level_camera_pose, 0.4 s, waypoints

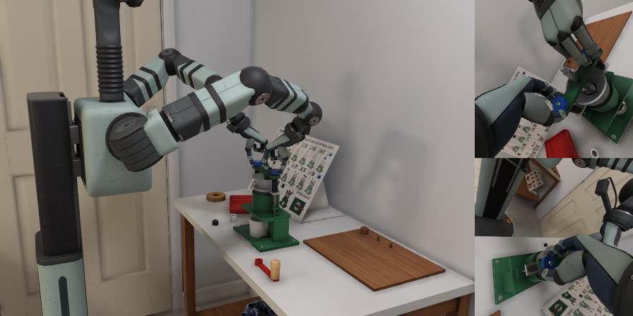R 114 368 1342, -1 100 -1, -88 -1 48, 22, tips 13 21 104, 20 55 105, 6 57 105, -8 34 53. L 66 368 1450, 0 100 0, -99 0 -14, 22, tips 13 -22 104, 20 -57 105, 5 -57 104, -8 -34 52. Base. Camera 609, 0 24 97, 100 0 0
R528592586499600499412499548022t500500500i500500500m500500500r500500500 L516592612500600500401500486022t500500500i500500500m500500500r500500500 B500500500

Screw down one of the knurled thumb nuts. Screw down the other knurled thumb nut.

R528592586499600500483500599008t501513498i500496499m499494499r500500497 L517592612500600500423500564007t501487496i499509498m500505499r500500498
